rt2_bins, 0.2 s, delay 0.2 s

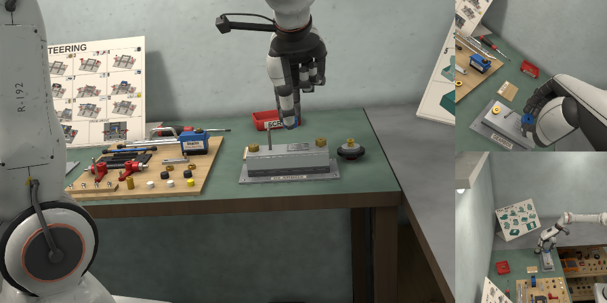R 543 -222 123, 2 0 -100, 98 19 2, 21, tips 21 44 176, 33 85 178, 9 86 178, -14 60 80, -31 59 73. Base. Camera -377 -433 400, 88 33 -34, 31 -94 -11

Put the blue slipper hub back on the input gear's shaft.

0 125 142 129 128 128 128 244 128 128 128 128 128 128 128 128 128 128 128 128 128 128 128 128 128 128
